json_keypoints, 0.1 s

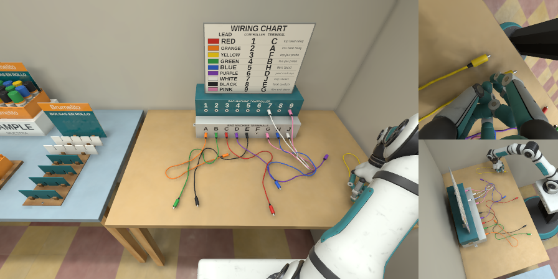R 398 -386 867, -33 17 -93, 18 98 12, 19, tips 0 24 105, 15 -2 148, 11 13 148, 4 -10 126, 23 9 80. Base. Head 0 45. Camera 23 184 1557, 71 0 -71, 0 -100 0
{"arm": {"points": [437.7, -406.8, 978.8, 394.6, -404.7, 865.1, 401.8, -366.9, 869.7], "thumb": [0.0, 24.2, 105.4], "index": [15.4, -2.0, 147.9], "middle": [11.5, 12.7, 148.2], "ring": [4.4, -9.9, 125.9], "little": [23.0, 9.3, 79.6]}, "base": [0.0, 0.0, 0.000], "head": [0.001, 0.785]}

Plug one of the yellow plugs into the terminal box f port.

{"arm": {"points": [437.7, -405.7, 983.7, 394.0, -405.7, 869.8, 402.4, -362.9, 875.0], "thumb": [0.0, 27.4, 98.5], "index": [10.4, -2.0, 144.9], "middle": [7.5, 7.7, 144.2], "ring": [11.4, -15.8, 113.9], "little": [20.0, 7.0, 92.5]}}
